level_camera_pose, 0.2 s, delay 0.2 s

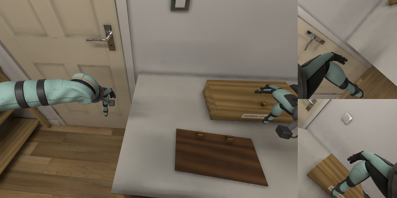R 358 344 289, 2 91 42, 5 -42 91, 81, tips 12 -11 103, 17 89 104, 3 89 106. L -171 443 386, 0 100 0, -10 0 -99, 81, tips 12 11 103, 18 -89 104, 3 -90 105. Base. Head 5 38. Camera 566, -1 73 69, 100 1 0
R589586322502591542505458591081t500500500i500500500m500500500 L457611347500600500490500401081t500500500i500500500m500500500 B500500500 E500500

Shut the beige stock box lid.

done
